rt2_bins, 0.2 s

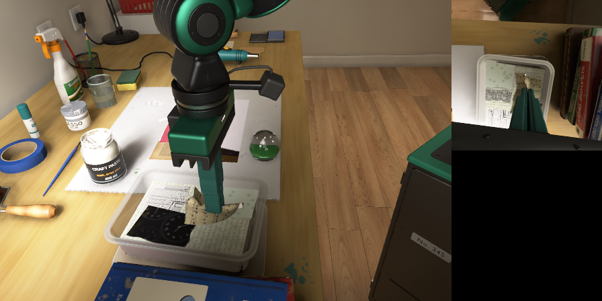R 435 621 113, 0 1 -100, -63 78 0, 2. Camera 110 809 484, 67 -45 -59, -59 -80 -7

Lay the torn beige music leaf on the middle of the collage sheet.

0 128 128 129 128 128 128 249
